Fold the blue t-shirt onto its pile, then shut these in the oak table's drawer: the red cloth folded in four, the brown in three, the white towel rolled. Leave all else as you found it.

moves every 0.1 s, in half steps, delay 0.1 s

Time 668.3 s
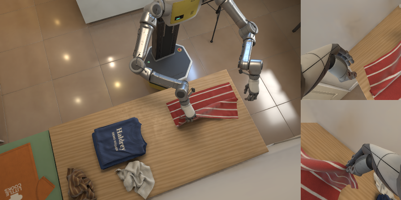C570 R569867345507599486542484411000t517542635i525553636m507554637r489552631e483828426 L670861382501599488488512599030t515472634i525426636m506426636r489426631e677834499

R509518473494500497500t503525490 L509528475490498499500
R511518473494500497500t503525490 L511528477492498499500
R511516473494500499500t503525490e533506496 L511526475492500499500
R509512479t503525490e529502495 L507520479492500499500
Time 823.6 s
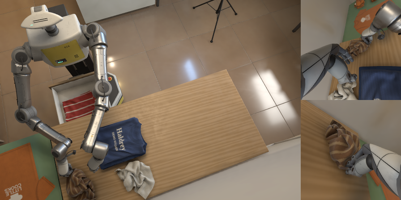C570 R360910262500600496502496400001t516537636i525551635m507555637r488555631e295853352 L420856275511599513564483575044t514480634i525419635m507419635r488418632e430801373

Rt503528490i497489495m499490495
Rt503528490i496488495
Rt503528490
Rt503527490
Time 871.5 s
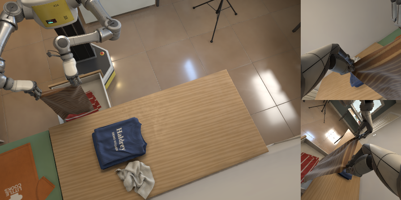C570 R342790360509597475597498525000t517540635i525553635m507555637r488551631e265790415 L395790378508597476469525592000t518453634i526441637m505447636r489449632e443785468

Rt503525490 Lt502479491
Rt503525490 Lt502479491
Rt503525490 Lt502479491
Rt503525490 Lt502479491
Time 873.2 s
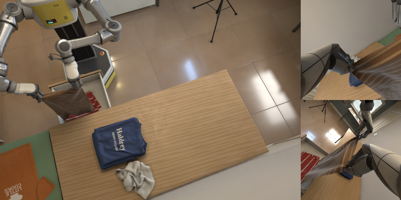C570 R343796358508597476597498525000t517540635i525553635m507555637r488551631e266792415 L396796376508597477468524592000t518453634i526441637m505447636r489449632e443789468

R496522503t503525490 L502524504t502479491
R495520511502500502500t503525490 L501522510502500500500t502479491
R494520513t503525490 L498520514t502479491
R492520513502500500500t503525490 L498520516502500502500t502479491
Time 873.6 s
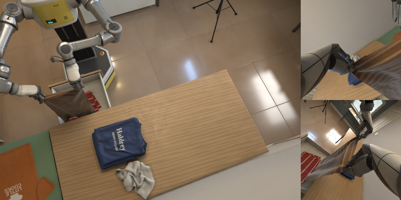C570 R343801359508597478597498525000t517540635i525553635m507555637r488551631e265796415 L395801377508597478469523592000t518453634i526441637m505447636r489449632e444792468

R492518517502500500500t503525490 L498518520t502479491
R491516523t503525490e484510502 L495516524t502479491
R489512525502500502500t503525490 L495514526502500500500t502479491
R489512525t503525490 L493512525t502479491
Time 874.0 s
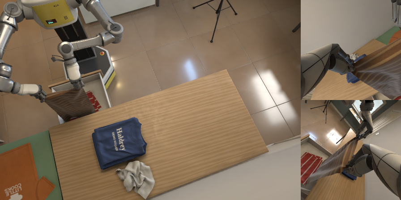C570 R342805363508597478597498525000t517540635i525553635m507555637r488551631e261799416 L394805380507597479469522592000t518453634i526441637m505447636r489449632e445795469

R489514525504500500500t503525490 L493512525t502479491
R489514523t503525490 L495516526502500500500t502479491
R489518525t503525490 L495520526504500502500t502479491
R489520527502500502500t503525490 L495522528t502479491e509510507
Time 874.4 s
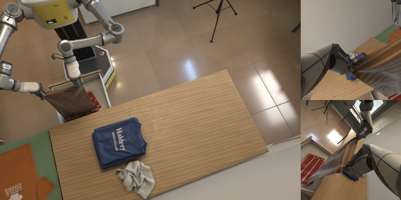C570 R340808367507598480597498525000t517540635i525553635m507555637r488551631e256802417 L392808385507598480469521593000t518453634i526441637m505447636r489449632e447797470

R489522527t503525490 L492522529502500500500t502479491
R491522527504500502500t503525490 L492522529502500500500t502479491
R489524527t503525490 L495524528504500500500t502479491
R489524527t503525490 L495526528t502479491
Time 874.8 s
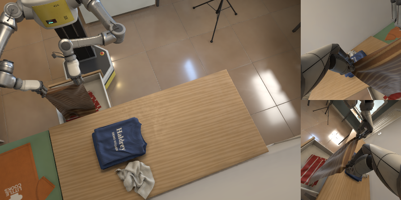C570 R338814373506598482597498525000t517540635i525553635m507555637r488551631e252806418 L390813391507598482469520593000t518453634i526441637m505447636r489449632e448800471

R489524527502500500500t503525490 L492524529502500502500t502479491
R489524527504500500500t503525490 L492524529502500502500t502479491
R489524527t503525490 L493524527504500500500t502479491
R489522527502500502500t503525490 L493524527t502479491
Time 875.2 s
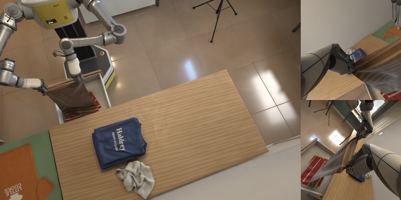C570 R336819379506598483597498525000t517540635i525553635m507555637r488551631e247811420 L389819396506598483468518593000t518453634i526441637m505447636r489449632e450804473

R489522527502500502500t503525490 L492524529t502479491
R489524527504500502500t503525490 L494524530502500502500t502479491
R489524527t503525490 L494524530504500502500t502479491
R491522527t503525490 L493524527t502479491
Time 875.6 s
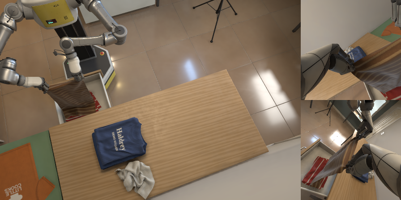C570 R334824384505599484597499525000t517540635i525553635m507555637r488551631e243815422 L387824402505599485468516593000t518453634i526441637m505447636r489449632e450807474

R489522527502500500500t503525490 L493524527t502479491e503512506
R489524527504500500500t503525490 L492524529502500500500t502479491e511494509
R489524527504500502500t503525490 L492524529504500500500t502479491e511486507
R491522525t503525490 L495522526t502479491e505498505
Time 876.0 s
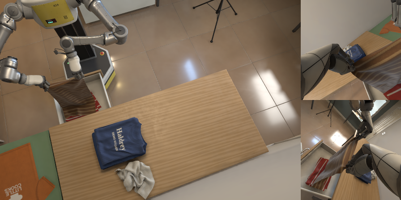C570 R332830390505599486597498525000t517540635i525553635m507555637r488551631e238819426 L384830408505599486468515594000t518453634i526441637m505447636r489449632e452808475

R494512515t503525490 L498512516t502479491e505502505
Rt503525490 L501504508t502479491
Rt503525490 Lt502479491
Rt503525490 Lt502479491
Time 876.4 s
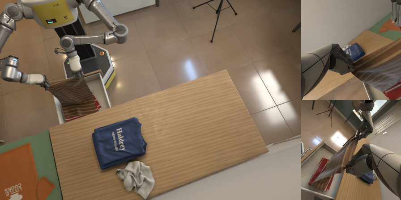C570 R331832392505599486597499525000t517540635i525553635m507555637r488551631e236820427 L384832410505599487468514594000t518453634i526441637m505447636r489449632e453808476

Rt503525490 Lt502479491
Rt503525490 Lt502479491
Rt503525490 Lt502479491
Rt503525490 Lt502479491
